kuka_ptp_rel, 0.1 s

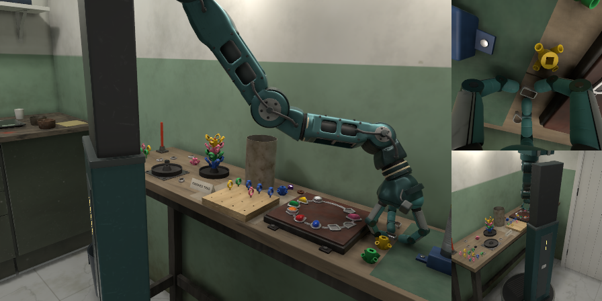R joints 35 29 54 -31 -56 -127, 468 -328 849, 0 0 -100, -24 97 0, 29, tips 0 -23 136, 20 11 137, -20 11 137. Torso joints 791. Base. Camera -209 -783 1254, 43 86 -27, 90 -44 3

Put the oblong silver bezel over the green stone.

GRIP(25.1)
SET_thumb({thumb_x 0.0, thumb_y 3.1, thumb_z -0.1})
SET_index({index_x -2.9, index_y -2.4, index_z 0.1})
SET_middle({middle_x 3.2, middle_y -0.9, middle_z 0.1})
